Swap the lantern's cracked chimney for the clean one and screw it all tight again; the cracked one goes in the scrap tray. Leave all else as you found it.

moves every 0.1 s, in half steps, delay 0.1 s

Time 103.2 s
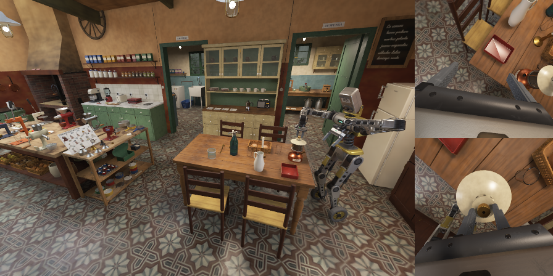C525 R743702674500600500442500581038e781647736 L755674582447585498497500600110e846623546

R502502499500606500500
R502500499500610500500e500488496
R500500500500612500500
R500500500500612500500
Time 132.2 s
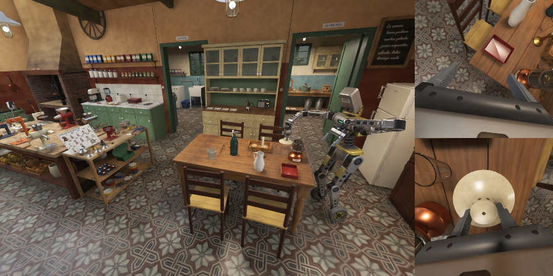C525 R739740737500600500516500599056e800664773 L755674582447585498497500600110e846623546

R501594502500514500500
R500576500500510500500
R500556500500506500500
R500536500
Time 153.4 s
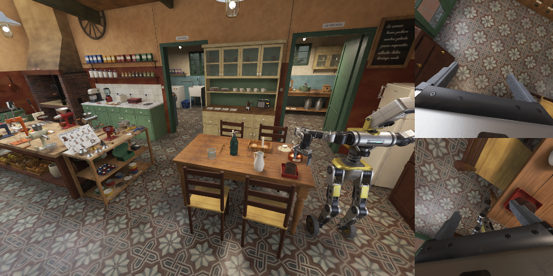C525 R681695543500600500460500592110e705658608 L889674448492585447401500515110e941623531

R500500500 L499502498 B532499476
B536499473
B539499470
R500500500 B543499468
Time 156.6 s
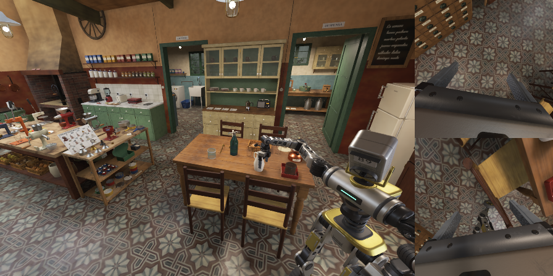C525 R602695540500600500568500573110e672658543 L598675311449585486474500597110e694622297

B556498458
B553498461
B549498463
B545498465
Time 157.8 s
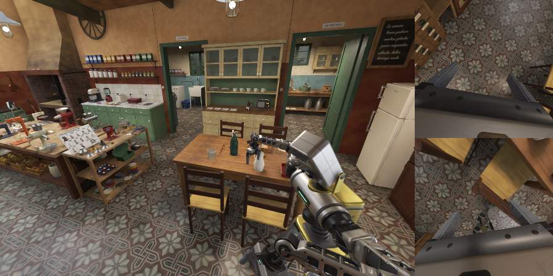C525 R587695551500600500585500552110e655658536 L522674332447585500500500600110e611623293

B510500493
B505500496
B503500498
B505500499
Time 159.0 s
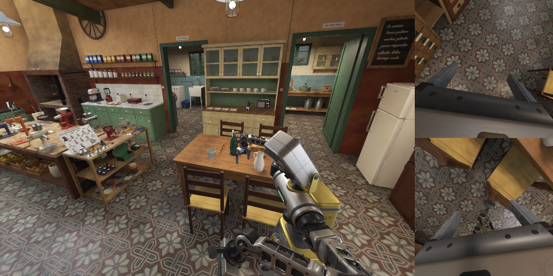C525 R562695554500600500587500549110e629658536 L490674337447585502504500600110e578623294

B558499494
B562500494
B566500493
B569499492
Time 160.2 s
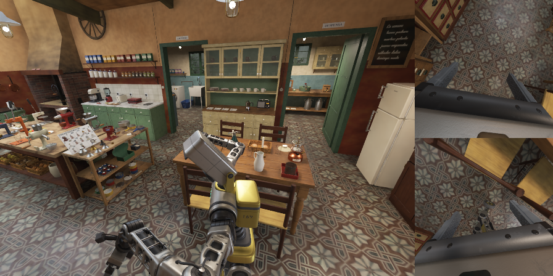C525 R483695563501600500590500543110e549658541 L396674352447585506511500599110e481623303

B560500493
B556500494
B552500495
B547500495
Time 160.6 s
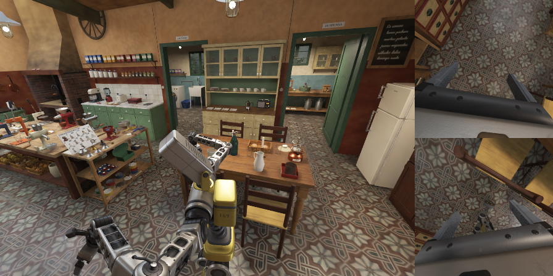C525 R460695566501600500591500542110e526658543 L370674357448585507512500599110e454623307

B541500495
B535500496
B528499497
L502500499 B522499498
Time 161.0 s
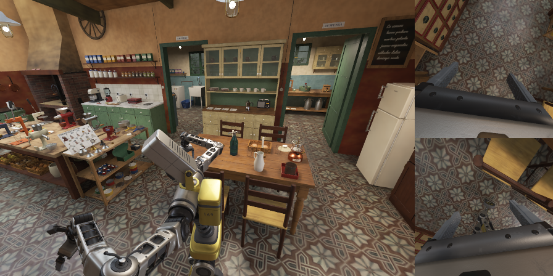C525 R446695569501600500591500540110e512658545 L353675360448585507514500599110e437623309

B515500498
B508501499
B504500498
B507500493
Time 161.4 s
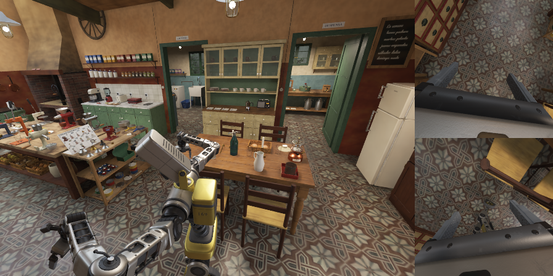C525 R443695570501600500592500540110e508658546 L349675361448585508514500599110e432623310

B515500485
B524499476
R498500501 B532499467
L497500503 B540499459
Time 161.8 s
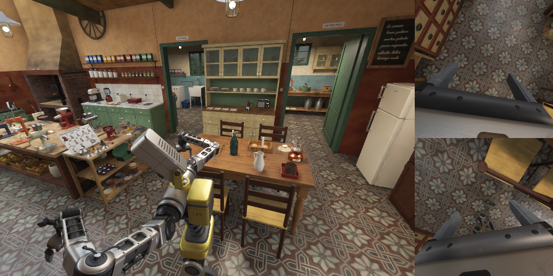C525 R444695573500600500594500534110e507658545 L335674372448585511521500598110e415623315

B547498452
B553497446
B558497441
R501502502 B562497437
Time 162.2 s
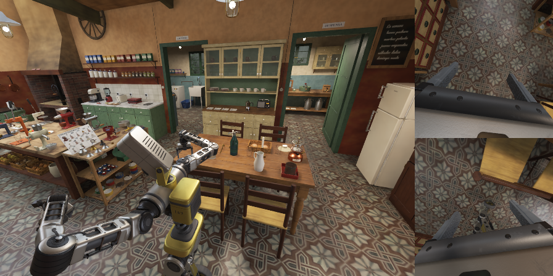C525 R446695581500600500598500518110e504658543 L306674400451585519536500593110e375623331

B565496433
L499500503 B567495430
B569495428
B569495428
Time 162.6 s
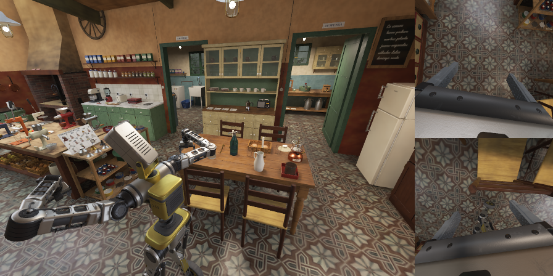C525 R451695591500600500600500497110e500658541 L276674444456585529555500583110e329622362

R502500499 B569496429
R502500499 B567496431
B564496434
B560496437
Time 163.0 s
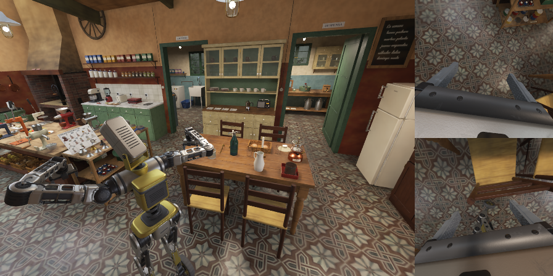C525 R458695599500600500597500476110e495658540 L256675493463585538572500570110e290622401

B556497442
R500500500 B551497448
L501500497 B544498454
B537499461
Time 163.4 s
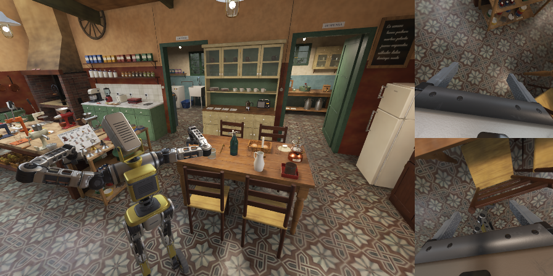C525 R464695605500600499592500460110e491658540 L248675533470585543582500557110e267622437

B530499469
R499500498 B522500478
B513500486
R499498498 L500498496
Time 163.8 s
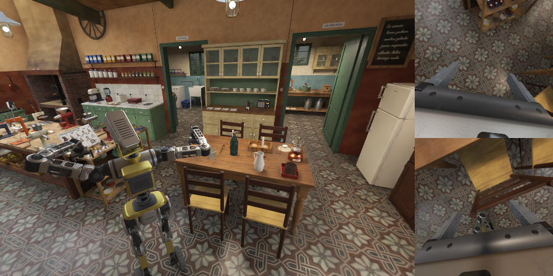C525 R467696607500600499589500454110e490658541 L246675550473585545586500551110e259622452

R499498498
hold
hold
L498502501
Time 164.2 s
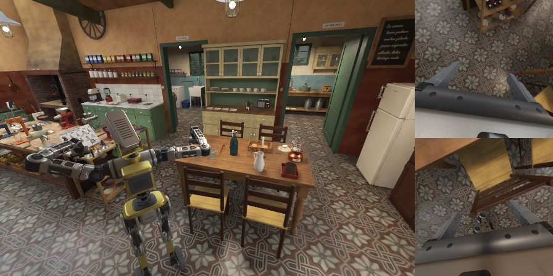C525 R468695607500600500588500453110e490658541 L247674550473585546586500551110e258623453

hold
hold
hold
B503500497
B511500490
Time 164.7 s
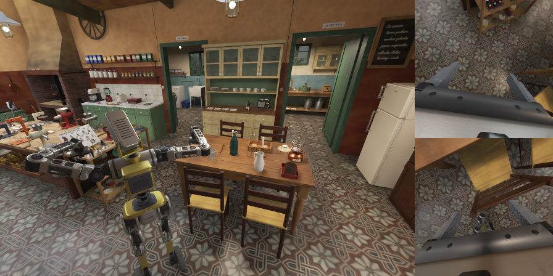C525 R468695607500600500588500453110e490658541 L247674551473585546586500551110e258623454

B523500479
R499502503 B535499467
L498502507 B545498457
B553497450
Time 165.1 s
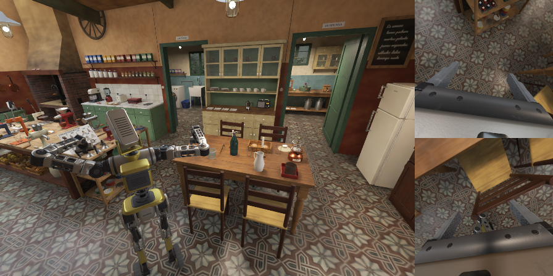C525 R471695610500600500584500445110e487658542 L246674575478585548591500542110e248623477

R503500501 B558497444
L501502502 B562497440
B564497439
R500502500 B563496440
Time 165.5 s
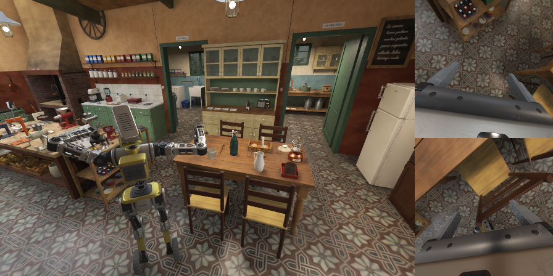C525 R480695615500600500573500431110e483658545 L251675621487585551597500526110e236623524

B559496443
B554497449
B546498456
B537499465
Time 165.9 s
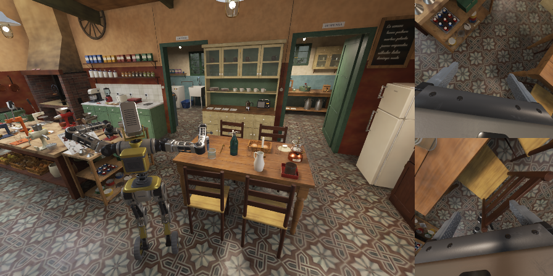C525 R487696619500600499561500421110e479658549 L263675661495585552600500510110e233622568

B526500475
R499498498 B514500486
R498498501 L498498494 B507500497
B512500509
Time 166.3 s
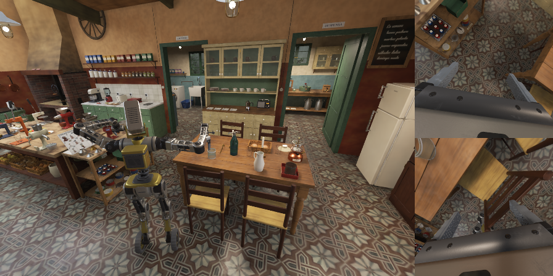C525 R490695620500600499557500418110e479658550 L268675673498585553600500505110e233622581

B526500520
B542501529
L498504507 B552502535
R498500505 L497502503 B557502538
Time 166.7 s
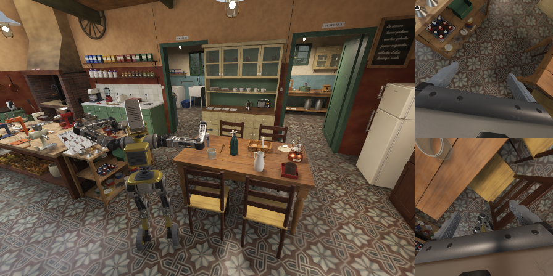C525 R483695647500600500563500422110e478658577 L258674681493585553599500513110e230623587

B558502538
B553502536
B544501530
B532501522
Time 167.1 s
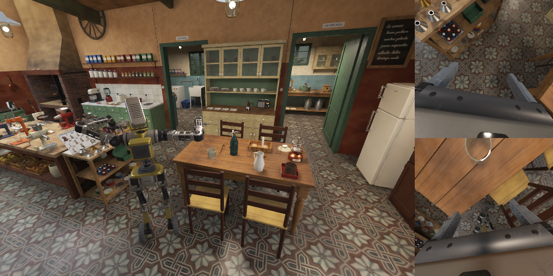C525 R470695684500600499571499430110e473658614 L242675693488585551597500524110e225623597

B517500512
R502500495 L503498497
hold
hold
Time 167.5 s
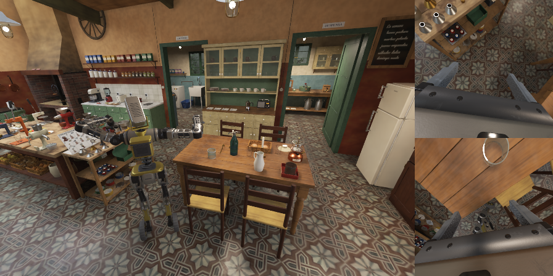C525 R468695690500600499573500431110e471658621 L240674695487585551597500526110e224623598

hold
hold
hold
hold
R523522509500508500500e499488498
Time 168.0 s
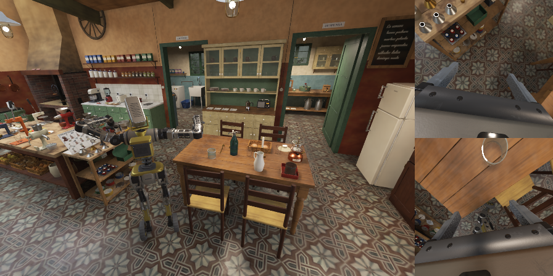C525 R468695690500600500573500431110e471658620 L240674695487585551597500526110e225623598

R549544516500518500500e500484500
R567562519500524500500e501490508
R573570524500528500500
R574574526500530500500
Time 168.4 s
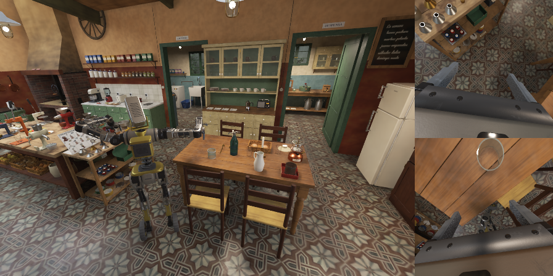C525 R479706693499600499562500422110e472656623 L240674695487585551597500526110e224623598

R574578526502528499500
R573580524501528497500
R571582522501530497500
R562584522502528499500
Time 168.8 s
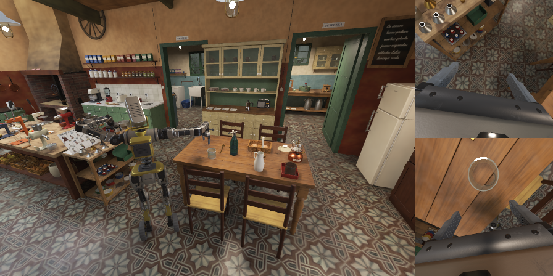C525 R495723699499600499544500410110e472657633 L240674695487585551597500526110e224623598

R552582519502526499500
R537566512501520497500
R520548507499514498500
R508526503500508500500
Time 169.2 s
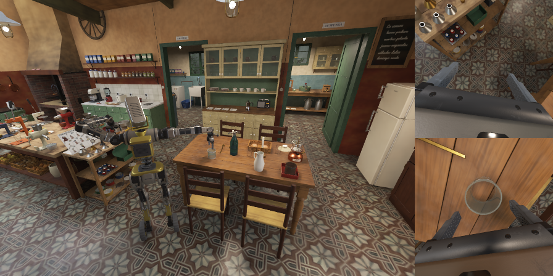C525 R505739702500600500527500404110e471659644 L240674695487585551597500526110e224623598

hold
hold
hold
R502518499
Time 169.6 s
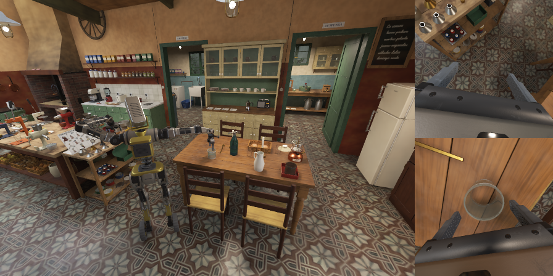C525 R505741702500600500525500403110e470659645 L240674695487585551597500526110e224623598

R504534499
R502536499
R500530500
R500518500
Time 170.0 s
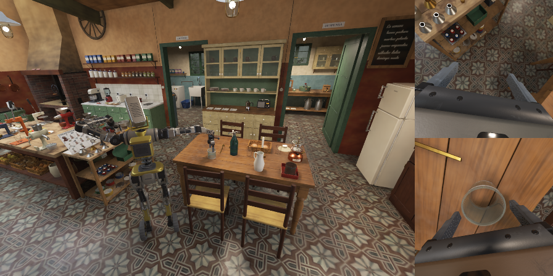C525 R506747702500600500525500403110e470660648 L240675695487585551597500526110e224623598

hold
hold
R500498500500500500484
hold
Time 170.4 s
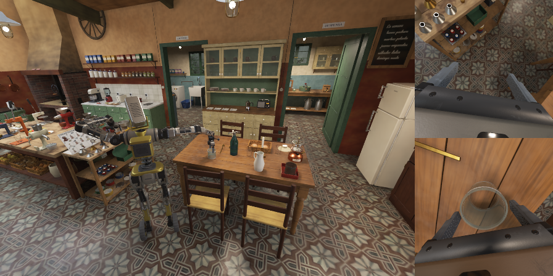C525 R506749702500600500525500403110e469660649 L240674695487585551597500526110e224623598

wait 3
R500500500500500500492
hold
hold
R495482504
R488462513
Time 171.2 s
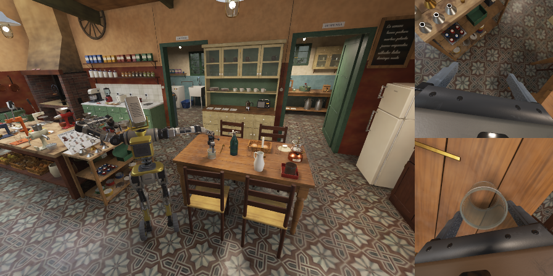C525 R506748702500600500525500403099e470660649 L240674695487585551597500526110e224623598

R470448533
R451442553500498500500
R438442562
R432444562500498500500
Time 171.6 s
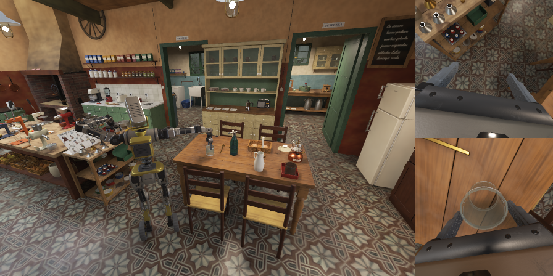C525 R498737710500600500526500403099e470659649 L240674695486585551597500526110e224623598

R429444557
R426442554502498499500
R426442552502496499500
R422442549
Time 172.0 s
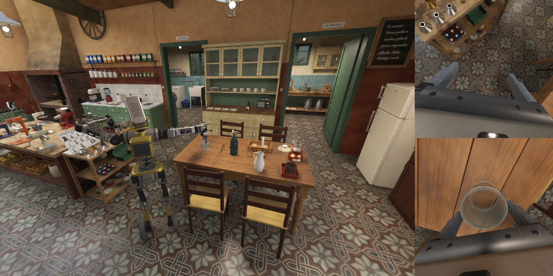C525 R482725723501600500527500404099e468659653 L240674695486585551597500526110e224623598

R420442543501498502500
R419442539
R417442536500498500500
R416442532500496500500e481486539 Le501500502
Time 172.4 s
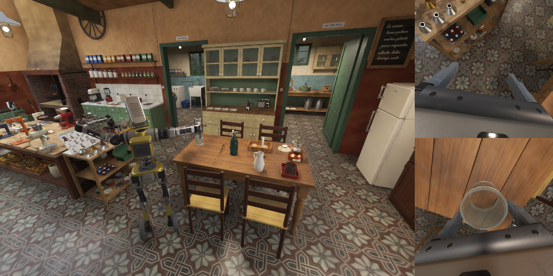C525 R464712732500600500529500404099e465658661 L240674695486585551597500526110e224623598

R414442528
R413442524500498500500
R411444519498498501500
R410442517501498502500
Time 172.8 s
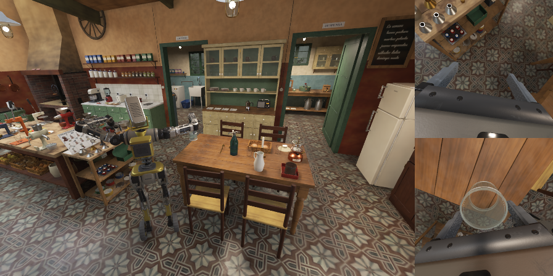C525 R445700738501600500531500405099e460655670 L240674695486585551597500526110e225623598

R410444511501498502500
R408446505500496500500
R406446501
R407446497500498500500e465472537
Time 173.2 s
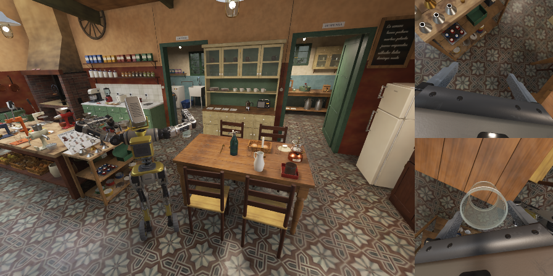C525 R425687740500600500533500406099e454651678 L240674695486585551597500526110e225623598

R407448492e465472532
R407450486500498500500e463472531
R405454480500496500500e462472529
R405456476e462460523
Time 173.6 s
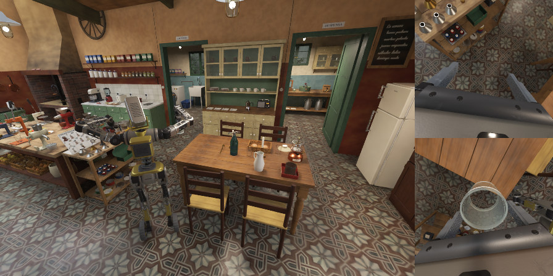C525 R405676738501600500534500406099e446645685 L240675695486585551597500526110e225623598

R406458472501498502500e460448517
R407460464501498502500e459454516
R408466460500498500500e457452512
R408472456500498500500e453454511
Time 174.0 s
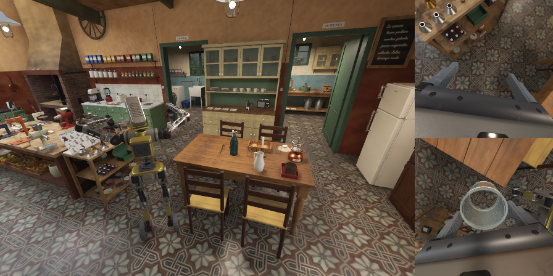C525 R384668731500600500536500407099e437634689 L240675695486585551597500526110e225623598

R409480451500498500500e454466513
R411492446500496500500e454478515
R419510443e461488515
R431528447e469496514
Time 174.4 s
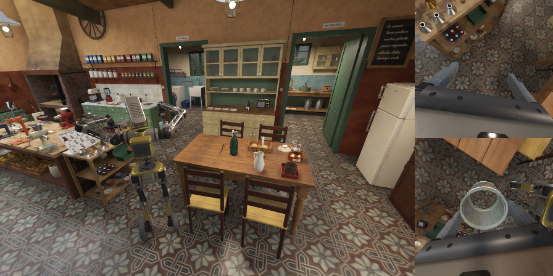C525 R364665719501600501538500407099e427628692 L240675695486585551597500526110e225623598

R457538465e481504512
R481538484498498501500e494510507
R494524496
hold
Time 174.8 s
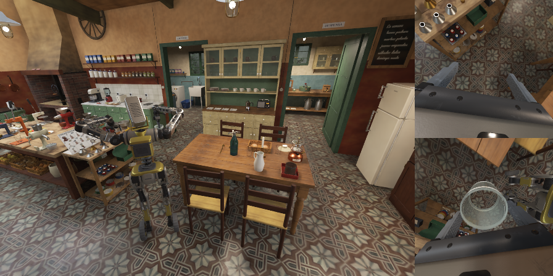C525 R356673713501600500538500408099e424630694 L240675695487585551597500526110e224623598

hold
hold
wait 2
R503498501
hold
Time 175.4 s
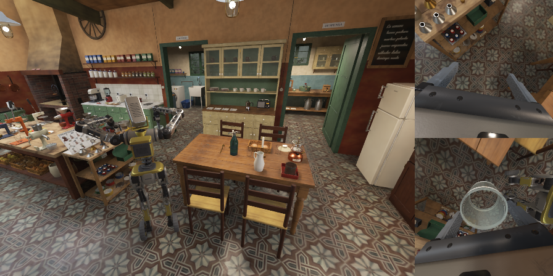C525 R356673713500600500538500408099e424630694 L240674695487585551597500526110e224623598

hold
hold
B498500498
B495500493
B491500486
